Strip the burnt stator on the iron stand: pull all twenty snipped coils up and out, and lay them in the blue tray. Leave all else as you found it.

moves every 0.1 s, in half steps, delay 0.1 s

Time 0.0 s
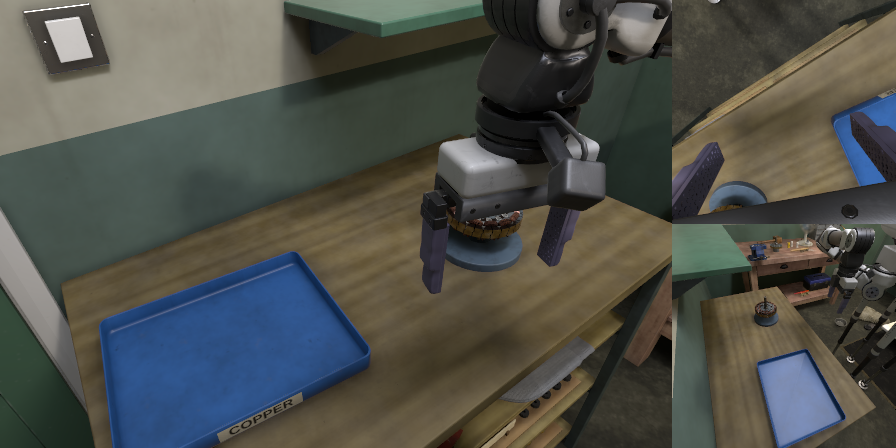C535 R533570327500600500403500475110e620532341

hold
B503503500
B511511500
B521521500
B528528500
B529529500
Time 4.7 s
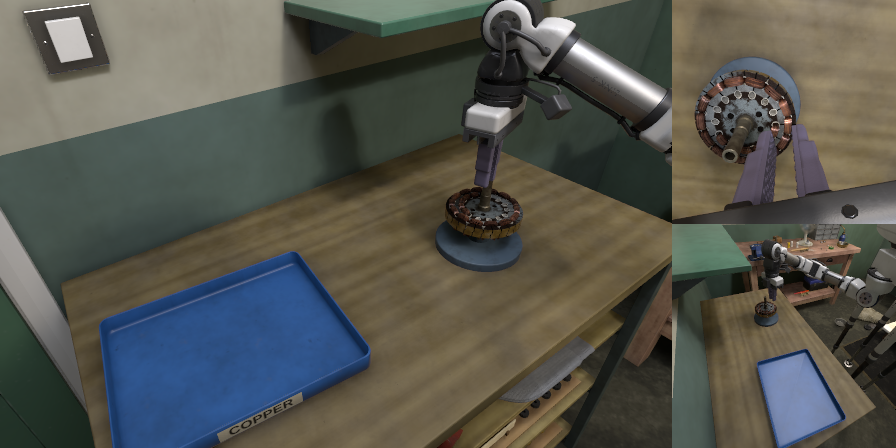C535 R555589401500600500437500422016e620569351

R522500499500516500500e518486486
R534500498500522500500e526476479
R540500499500528500500e536464467
R549502502500532500500e536452463
R554504509500532500500e532446462
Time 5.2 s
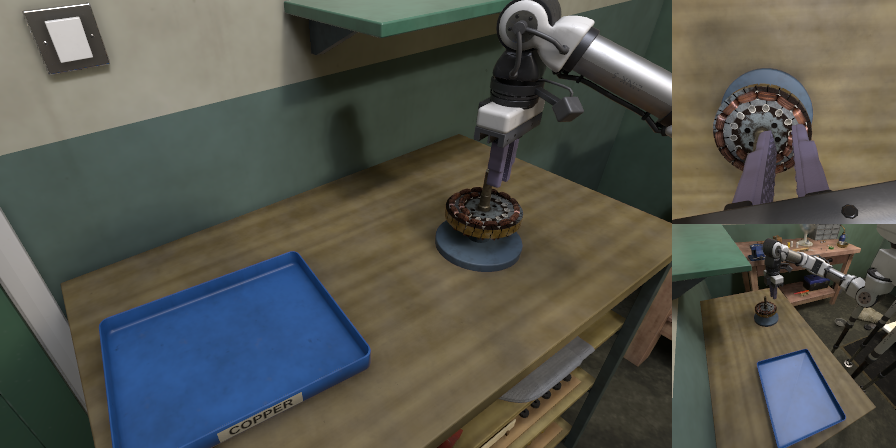C535 R563589401500600500423500436016e627561344

R554506526500532500500e522446467
R547508538500532500500e507444479
R534512546500532500500e493456495
R520518548500532500500e483478510
R507524539500532500500e484502516
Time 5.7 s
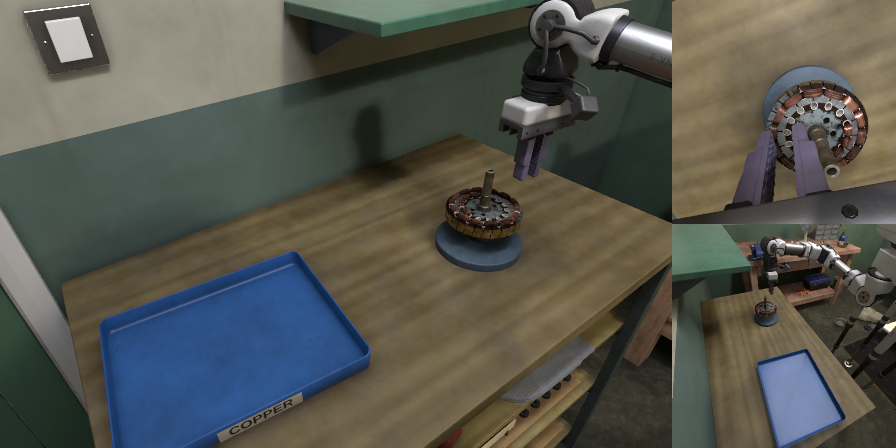C535 R574591409500600500409500460016e630550339

R497528527500530500500
R496526515500524500500
R497520506502518500500
R498512500502510500500
hold
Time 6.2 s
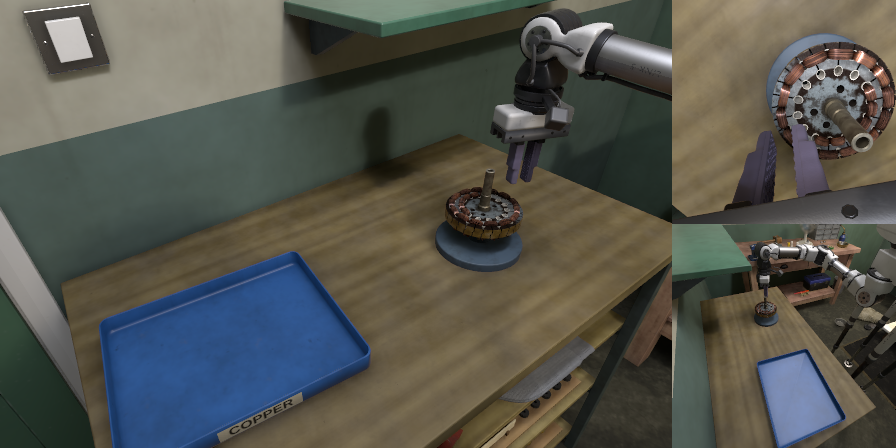C535 R574598415500600500401500485016e627551342

R502500500
hold
hold
hold
R500528502
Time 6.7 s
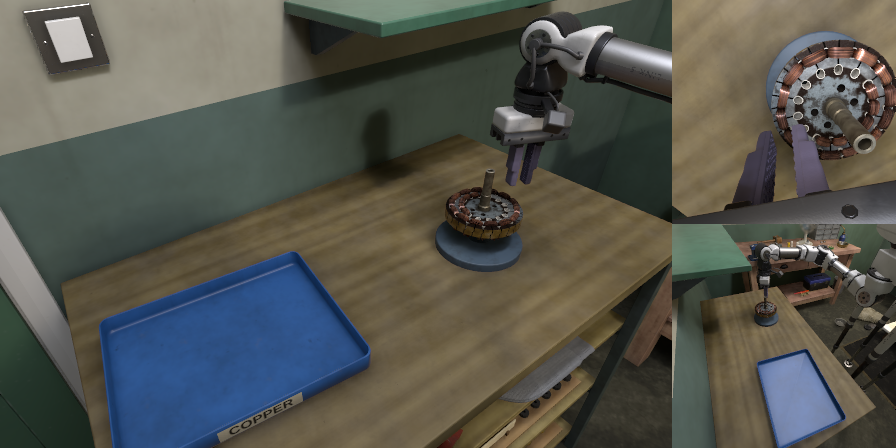C535 R575598415500600500401500485016e627552342

R500554502
R500552502
R500534502
R500522500
R500516500
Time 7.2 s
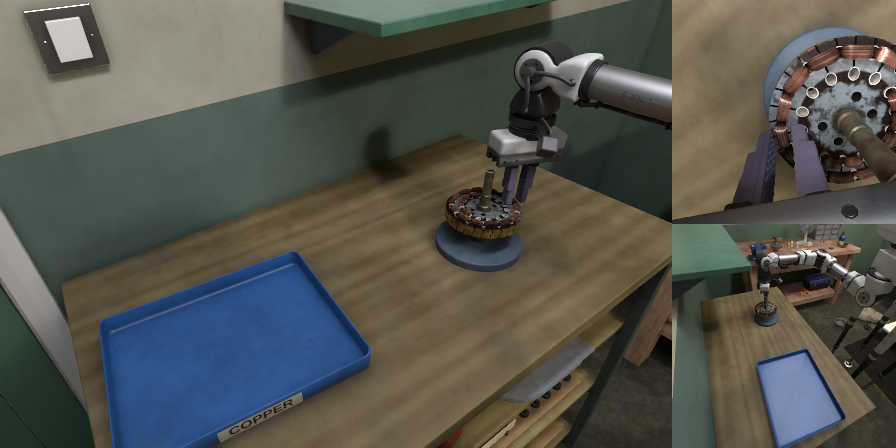C535 R575608416500600500401500485016e628556342

hold
hold
R500504500498500500484
hold
hold
R500504500500500500500
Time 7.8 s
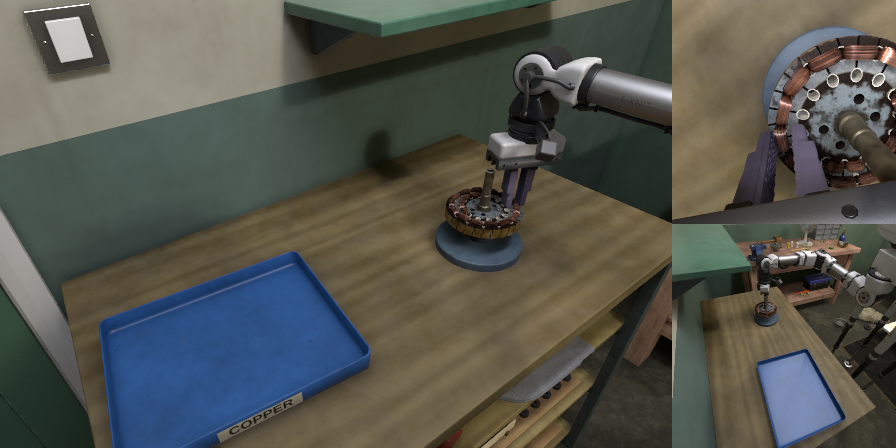C535 R575609416500600500401500485009e628557342

hold
R500504500
R500504500506500501500
R500504500520500501500
R502502500529502502500
R502502500527500505500
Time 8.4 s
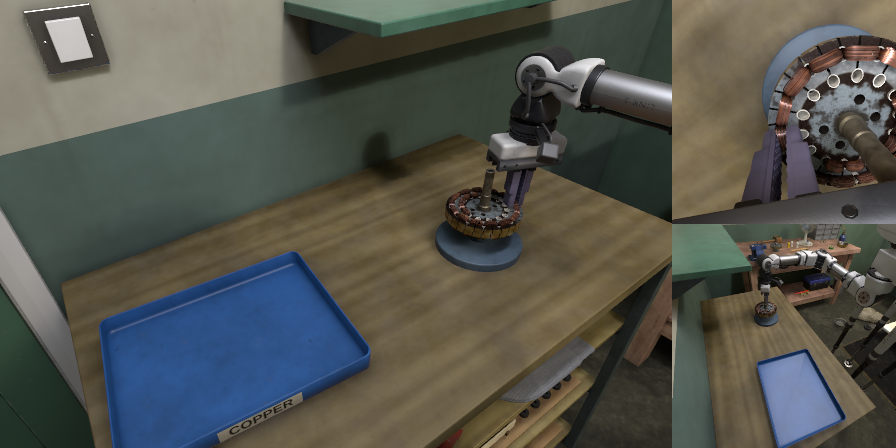C535 R575609416499600509401501485007e632557338

R500500502
R500492502498500500500
R500466502490500499500
R500434502490500499500
R498426484490500497500
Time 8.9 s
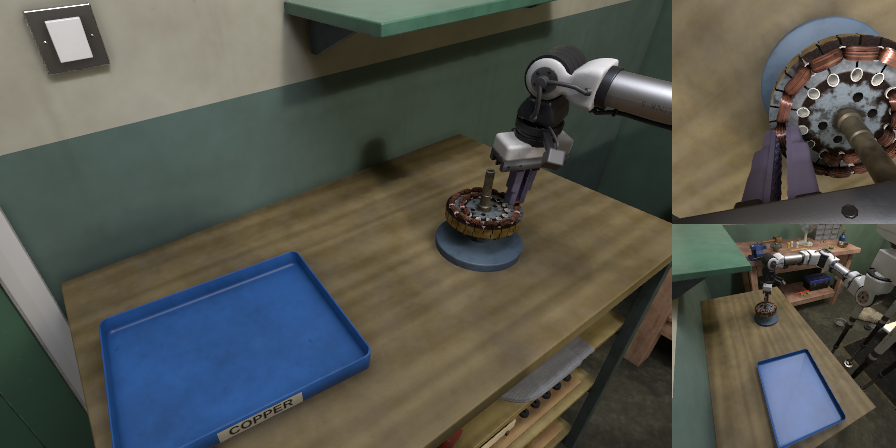C535 R575604416498599510401499485007e631554339

R495440456483500496500
R478464436484500498500
R451486430490500499500
R427498435
R411502449
